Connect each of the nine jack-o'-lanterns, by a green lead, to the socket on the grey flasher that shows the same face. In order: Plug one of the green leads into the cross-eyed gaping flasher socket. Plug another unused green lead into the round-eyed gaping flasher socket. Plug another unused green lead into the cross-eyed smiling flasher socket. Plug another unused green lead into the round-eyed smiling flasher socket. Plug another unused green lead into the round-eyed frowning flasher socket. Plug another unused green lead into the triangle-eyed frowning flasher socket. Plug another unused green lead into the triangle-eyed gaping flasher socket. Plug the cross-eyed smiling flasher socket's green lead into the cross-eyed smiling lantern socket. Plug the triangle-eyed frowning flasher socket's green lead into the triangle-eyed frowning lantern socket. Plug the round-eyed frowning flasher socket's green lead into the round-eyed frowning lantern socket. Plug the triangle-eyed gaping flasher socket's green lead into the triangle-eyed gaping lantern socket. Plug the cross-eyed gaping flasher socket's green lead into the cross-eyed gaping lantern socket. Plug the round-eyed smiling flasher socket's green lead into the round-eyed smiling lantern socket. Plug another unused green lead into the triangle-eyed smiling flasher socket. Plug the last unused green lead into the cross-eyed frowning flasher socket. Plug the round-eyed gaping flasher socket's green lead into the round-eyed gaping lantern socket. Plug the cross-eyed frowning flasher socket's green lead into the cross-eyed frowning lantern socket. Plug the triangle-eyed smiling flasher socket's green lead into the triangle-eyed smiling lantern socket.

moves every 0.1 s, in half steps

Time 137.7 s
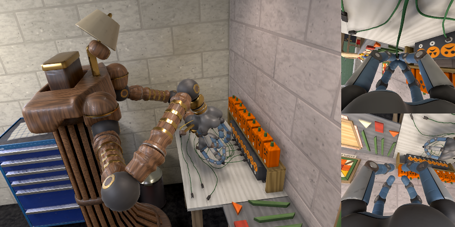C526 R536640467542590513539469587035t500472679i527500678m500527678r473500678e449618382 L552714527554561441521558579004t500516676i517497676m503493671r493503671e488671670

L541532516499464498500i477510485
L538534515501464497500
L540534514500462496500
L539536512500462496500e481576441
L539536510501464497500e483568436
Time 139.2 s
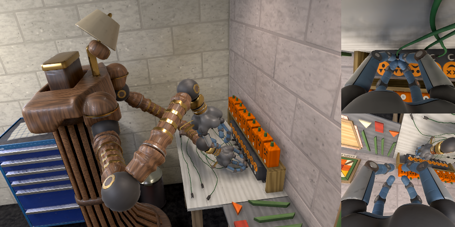C526 R536640467542590513539469587035t500472679i527500678m500527678r473500678e449618383 L584732535582557495464558573004t500516676i517497677m503492671r493503671e486700635

Li493509496m497498501r498497501
hold
hold
hold
L509496501500490504500
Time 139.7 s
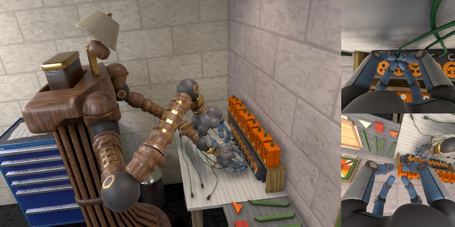C526 R536640467542590513539469587035t500472679i527500678m500527678r473500678e449618383 L584732535581558495463558573008t500517676i519498677m501489673r490502673e486700635

L519494499499482509500
L516494498499488509500t499492496i490508495m499503499r503499499
L511496500t499493497i491508496m499502500r501499500
L510496504500498500500
L511498506t499493496i491508495e509490496
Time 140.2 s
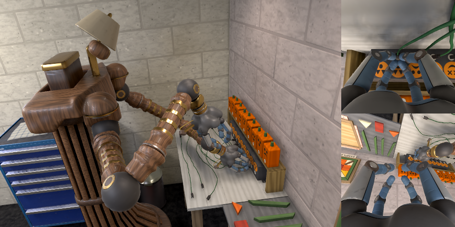C526 R536640467542590513539469587035t500472679i527500678m500527678r473500678e449618383 L588732535579562501455556569008t500517677i519499678m501489674r490502673e490697628

L513498506i489507494m499503498r503498498
L517498504t499491494i486507492m499506496r506498496
L519500505t499489494i483508490m499509494r509498495
L525502507t499487493i480508488m498511493r510498493
L523502508t499486492i478508487m498512492r512498492
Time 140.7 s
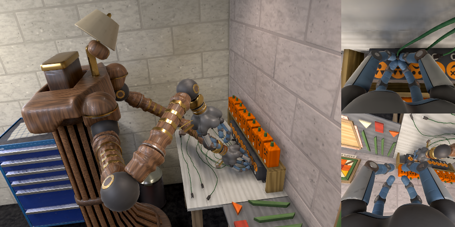C526 R536640467542590513539469587035t500472679i527500678m500527678r473500678e449618383 L591732535578562501454556569005t500517676i518498676m503492672r492502671e491696628

Lt500485491i475502484m497514490r514498490
hold
hold
L506498504
L499496503
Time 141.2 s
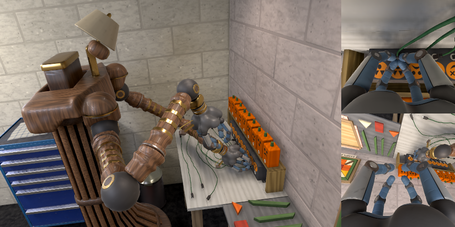C526 R536640467542590513539469587035t500472679i527500678m500527678r473500678e449618383 L591732535578562501454556570003t500516675i518497676m503493671r493503671e491696628

L496496501
L492496501
hold
hold
L498498501t500489494i481503489m498510494r510498494
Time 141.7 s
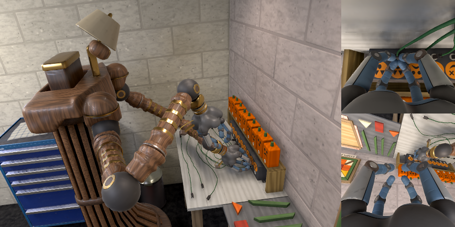C526 R536640467542590513539469587035t500472679i527500678m500527678r473500678e449618383 L590732535579562502455556569003t500516675i518496676m503493671r493503671e491697628

L501500502t500496498i493501497m499503498r503499498
Lt500501500i501500500m500499500r499500500
L499498503t500501500i501500500m500499500r499500500
L496496501t500502499i501501499m500499499r499500499
L494492500t500502499i501501499m500498499r498500499
